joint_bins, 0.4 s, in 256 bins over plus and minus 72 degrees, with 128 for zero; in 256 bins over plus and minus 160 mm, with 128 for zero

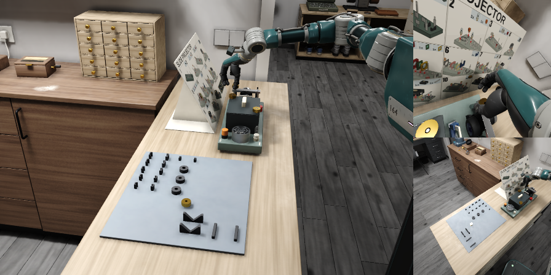R joints 103 100 -112 93 54 -60 64, 401 -643 129, 2 1 -100, 51 -86 0, 35, tips 13 20 125, 23 71 125, 6 70 125, -10 40 66, -21 39 59. Torso joints 773. Base. Camera 672 781 695, -11 -87 -49, -99 12 2

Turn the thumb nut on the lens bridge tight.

129 139 130 140 124 124 127 84 128 128 128 128 128 128 128 128 128 128 128 128 128 128 128 127 128 128 128
